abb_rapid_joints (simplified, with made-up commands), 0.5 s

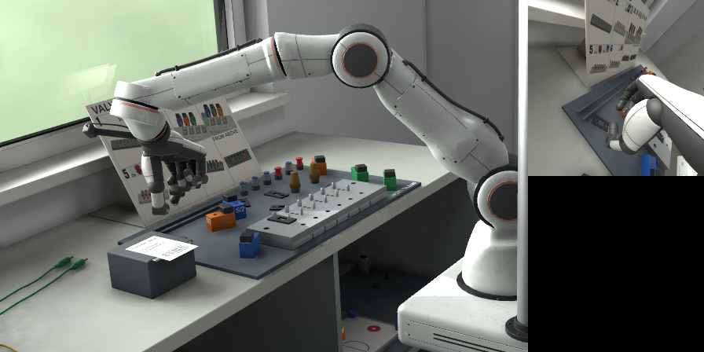R joints -32 37 67 -69 103 74, 681 229 77, -1 -2 -100, 37 -93 2, 17, tips 24 39 154, 24 94 156, 9 61 105, -14 57 93, -30 56 84. Torso joints 403. Base. Camera -564 1422 656, 61 -74 -29, -78 -62 -8
MoveAbsJ [-32.3,37.1,67.2,-69.4,103.2,74.3], v10, fine, tool0;
g_MoveTo 17.3;
Set_thumb [24.4,39.1,154.3];
Set_index [24.2,93.9,156.4];
Set_middle [9.1,61.4,105.1];
Set_ring [-13.7,56.7,93.3];
Set_little [-30.2,55.7,84.1];
Set_torso [402.7];
Set_base [0.0,0.0,0.0];

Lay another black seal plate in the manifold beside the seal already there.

MoveAbsJ [-32.1,37.9,68.3,-68.2,100.0,77.2], v40, fine, tool0;
g_MoveTo 16.9;
Set_thumb [24.5,39.1,154.3];
Set_index [24.6,93.4,156.4];
Set_middle [9.0,61.7,105.1];
Set_ring [-13.6,56.5,92.7];
Set_little [-30.0,55.7,83.7];
Set_base [0.0,-0.1,0.0];
